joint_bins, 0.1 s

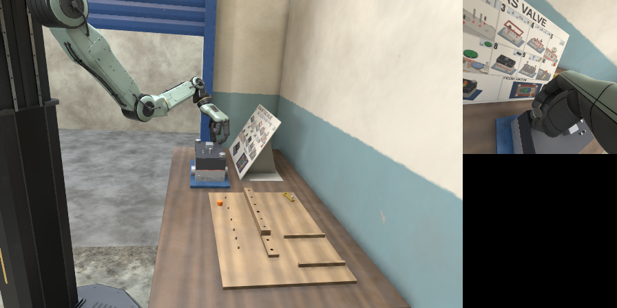R joints -72 36 69 -40 -103 82, 394 554 939, 3 -1 -100, 94 -33 4, 17, tips 15 36 148, 32 72 150, 8 74 150, -14 51 67. Torso joints 703. Base. Camera 748 -782 1343, -20 92 -32, 97 23 7

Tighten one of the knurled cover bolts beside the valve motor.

128 128 128 128 128 128 45 128 126 129 127 130 128 128 130 128 128 128 128 128 128 128 128
